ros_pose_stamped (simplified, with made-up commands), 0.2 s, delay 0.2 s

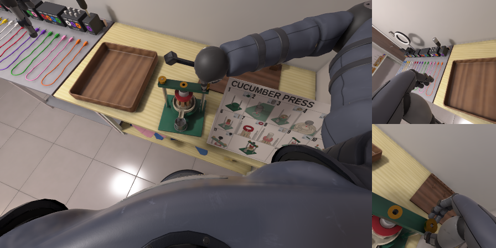R 436 -155 213, 0 0 -100, 87 -49 0, 24, tips 15 26 125, 24 66 125, 6 65 124, -10 43 56, -22 41 51. L 551 269 431, 1 0 -100, -97 -26 -1, 96, tips 15 12 123, 21 -106 124, 4 -106 125, -13 -107 122, -28 -104 102. Base. Head -12 66. Camera 108 -12 656, 40 -8 -91, -21 -98 0
right_pose: {position: {x: 0.4363, y: -0.1549, z: 0.2133}, orientation: {x: 0.864, y: 0.504, z: 0.000, w: 0.001}}
right_gripper: {position: 0.0238}
right_thumb: {thumb_x: 0.0153, thumb_y: 0.0265, thumb_z: 0.1248}
right_index: {index_x: 0.0235, index_y: 0.0661, index_z: 0.1251}
right_middle: {middle_x: 0.0059, middle_y: 0.0645, middle_z: 0.1245}
right_ring: {ring_x: -0.0102, ring_y: 0.0425, ring_z: 0.0561}
right_little: {little_x: -0.0218, little_y: 0.0413, little_z: 0.0508}
left_pose: {position: {x: 0.5510, y: 0.2690, z: 0.4306}, orientation: {x: -0.794, y: 0.608, z: -0.003, w: 0.002}}
left_gripper: {position: 0.0960}
left_thumb: {thumb_x: 0.0151, thumb_y: 0.0120, thumb_z: 0.1231}
left_index: {index_x: 0.0211, index_y: -0.1057, index_z: 0.1242}
left_middle: {middle_x: 0.0040, middle_y: -0.1062, middle_z: 0.1253}
left_ring: {ring_x: -0.0125, ring_y: -0.1069, ring_z: 0.1215}
left_little: {little_x: -0.0281, little_y: -0.1044, little_z: 0.1022}
base: {forward: 0.0000, left: 0.0000, turn_left: 0.000}
head: {pan: -0.210, tilt: 1.153}

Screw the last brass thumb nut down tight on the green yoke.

right_pose: {position: {x: 0.4363, y: -0.1538, z: 0.2129}, orientation: {x: 0.667, y: 0.745, z: -0.002, w: 0.001}}
right_gripper: {position: 0.0307}
right_thumb: {thumb_x: 0.0153, thumb_y: 0.0245, thumb_z: 0.1248}
right_index: {index_x: 0.0235, index_y: 0.0701, index_z: 0.1251}
right_middle: {middle_x: 0.0060, middle_y: 0.0696, middle_z: 0.1244}
right_ring: {ring_x: -0.0106, ring_y: 0.0421, ring_z: 0.0559}
right_little: {little_x: -0.0213, little_y: 0.0414, little_z: 0.0507}
left_pose: {position: {x: 0.5516, y: 0.2691, z: 0.4303}, orientation: {x: -0.794, y: 0.608, z: -0.002, w: 0.001}}
